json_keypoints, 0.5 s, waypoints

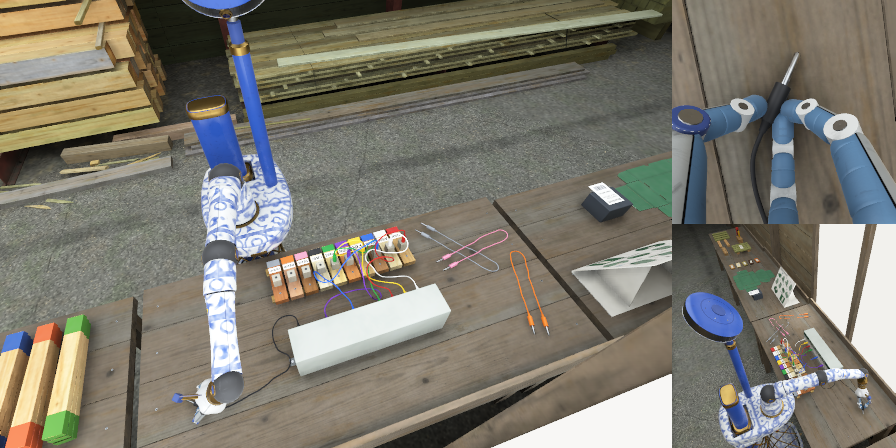R 650 -204 12, -21 -47 -86, -80 58 -12, 6, tips 0 -24 146, 8 1 148, -1 0 144. Base. Camera 1000 113 1092, -61 18 -77, 31 95 -3
{"arm": {"points": [675.6, -147.4, 114.3, 660.7, -211.5, 13.1, 639.5, -196.0, 9.9], "thumb": [0.0, -24.0, 145.6], "index": [8.3, 0.9, 147.7], "middle": [-1.3, -0.3, 144.2]}, "base": [0.0, 0.0, 0.000]}

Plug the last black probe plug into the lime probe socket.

{"arm": {"points": [671.2, -137.4, 138.1, 662.2, -205.3, 37.6, 630.7, -182.4, 32.6], "thumb": [0.0, -7.1, 137.7], "index": [-20.9, -12.2, 126.7], "middle": [19.3, -10.8, 127.8]}}
